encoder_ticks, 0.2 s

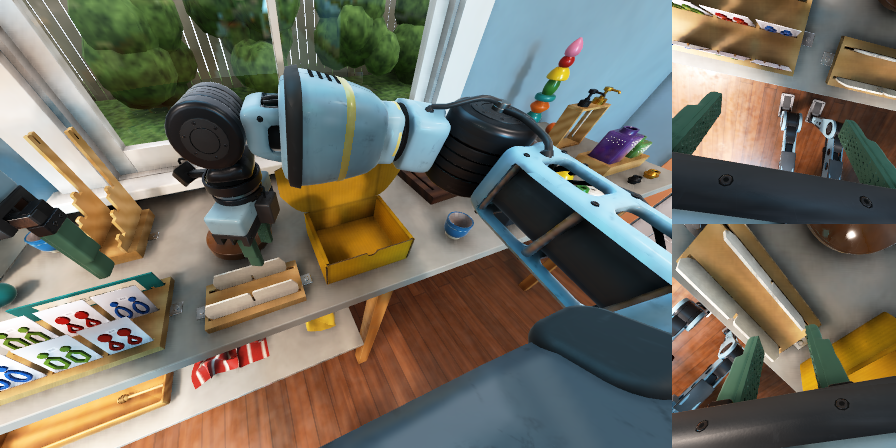R joints 129 10 -84 90 95 -97 16, 494 11 116, 0 -1 -100, 90 -43 0, 40. L joints 151 51 -92 114 -67 100 -115, 442 228 215, 0 0 -100, 0 -100 0, 110. Torso joints 301. Base. Head -20 46. Camera 222 -28 423, 66 -24 -72, -34 -94 0
3513,2166,1088,3071,3130,944,2225,40,3764,2624,996,3348,1289,3180,744,110,301,0,0,2048,1819,2569

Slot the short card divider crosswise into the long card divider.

3482,2145,1078,3044,3096,959,2031,40,3764,2624,996,3348,1289,3180,744,110,301,0,0,2048,1821,2569
